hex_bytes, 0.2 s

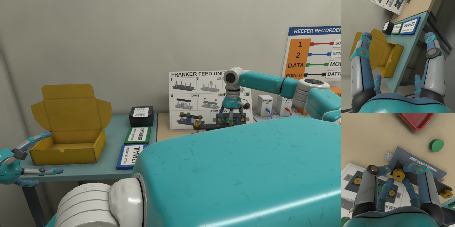R 261 453 935, 0 100 0, -96 0 29, 33, tips 0 -23 123, 23 0 123, 0 23 123, -23 0 123. L -366 349 517, 38 37 85, 87 19 -46, 126, tips 0 73 123, 73 0 123, 0 -73 123, -73 0 123. Base. Camera 532, -1 40 92, 100 3 0

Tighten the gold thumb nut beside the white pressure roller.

8067FE7FB7F97FE2CEB9C8007F4805800800800800800800800800800800800800800800800000800800800800800800800800800800800800800800800
